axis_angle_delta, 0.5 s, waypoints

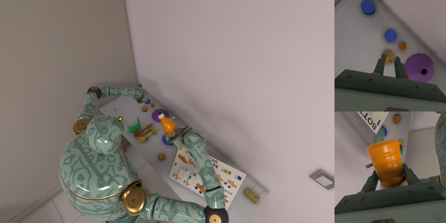R 405 -119 411, 15 67 -72, -98 2 -19, 64. L 585 437 104, 36 22 -91, 51 -86 0, 26. Base. Camera 15 -481 1230, 44 48 -76, 74 -68 0

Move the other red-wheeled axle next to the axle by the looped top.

right position: 0.0 0.0 0.0; gripper: 6.2
left position: -2.0 -1.9 4.1; rotation: 0.10 0.27 -0.96 1.6
base: 0.0 0.0 0.0
